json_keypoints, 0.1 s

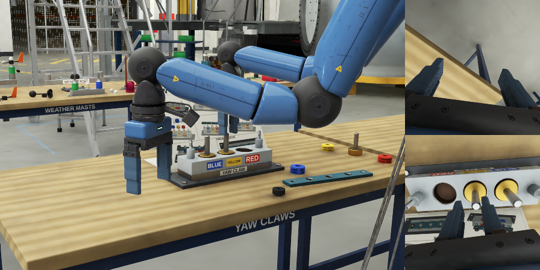R 585 -138 137, 0 0 -100, 38 93 0, 31. L 490 409 148, 0 0 -100, 0 100 0, 94. Base. Camera -67 1209 463, 47 -85 -22, -88 -48 1
{"right": {"points": [584.4, -137.7, 257.0, 575.2, -161.4, 137.0, 594.5, -114.2, 137.1]}, "left": {"points": [490.6, 408.7, 268.4, 490.5, 465.7, 148.4, 490.5, 351.7, 148.4]}, "base": [0.0, 0.0, 0.000]}

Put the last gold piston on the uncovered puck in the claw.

{"right": {"points": [561.4, -165.2, 281.9, 550.4, -192.6, 161.9, 572.6, -138.0, 161.9]}, "left": {"points": [490.3, 408.4, 268.7, 490.3, 465.4, 148.7, 490.3, 351.4, 148.7]}, "base": [0.1, 0.0, 0.000]}
